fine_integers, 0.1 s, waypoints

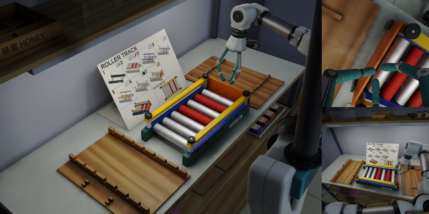R 500 -553 948, 2 13 -99, 4 99 13, 19, tips 0 -6 198, 17 10 199, -17 11 200. Base. Camera -117 654 1815, 51 -61 -61, -77 -64 -1
50045,-55310,94787,623,31147,1966,1851,0,-644,19798,1740,1025,19936,-1729,1071,19989,0,0,0

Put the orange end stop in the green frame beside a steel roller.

48716,-55282,98338,646,31151,2210,2722,0,-1466,19816,2160,1286,19958,-2152,1226,19999,3,-41,1
